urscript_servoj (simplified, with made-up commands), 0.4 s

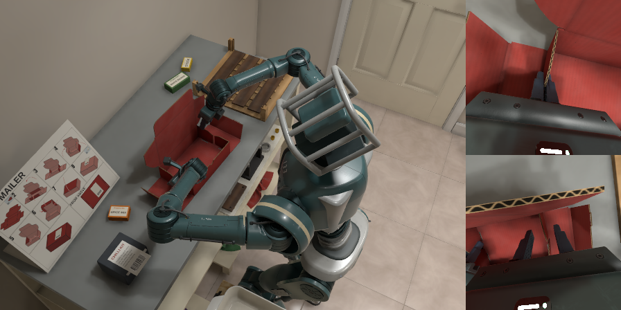R joints 97 34 -99 94 -99 73 -119, 549 -128 109, 31 5 -95, 3 -100 -4, 41. L joints 92 33 -114 107 -133 64 -89, 528 119 22, 57 0 -82, 0 -100 -1, 3. Torso joints 369. Base. Camera -162 762 1365, 34 -51 -79, -84 -55 0
right: servoj([1.6901, 0.5907, -1.7277, 1.6404, -1.7304, 1.2766, -2.0753])
right: rq_move(161)
left: servoj([1.6073, 0.5740, -1.9838, 1.8754, -2.3235, 1.1144, -1.5570])
left: rq_move(249)
set_torso([0.369])
set_base([0.000, 0.000, 0.0000])

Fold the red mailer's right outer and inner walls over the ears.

right: servoj([1.6639, 0.6990, -1.6662, 1.6042, -1.5375, 1.3012, -2.2523])
right: rq_move(87)
left: servoj([1.5889, 0.5646, -1.9952, 1.8607, -2.3514, 1.1124, -1.5412])
left: rq_move(255)
set_base([0.000, 0.000, 0.0001])
